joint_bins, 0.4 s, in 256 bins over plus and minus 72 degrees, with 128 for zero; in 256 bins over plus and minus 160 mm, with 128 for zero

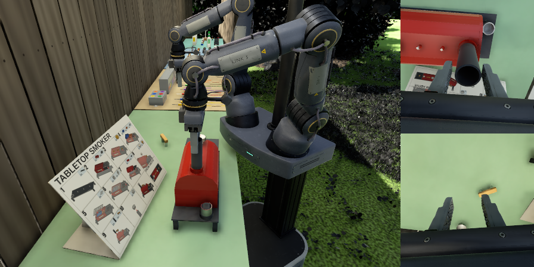R joints -92 21 -134 115 0 66 -22, 271 -388 297, 0 0 -100, 34 94 0, 43. L joints -9 27 11 89 -25 72 -8, 478 141 282, 1 0 -100, 59 81 0, 46. Torso joints 575. Base. Camera 791 708 675, -44 -76 -48, -86 51 -1

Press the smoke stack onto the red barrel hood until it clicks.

128 128 128 128 128 128 128 101 126 125 129 122 130 137 127 107 128 128 128 128
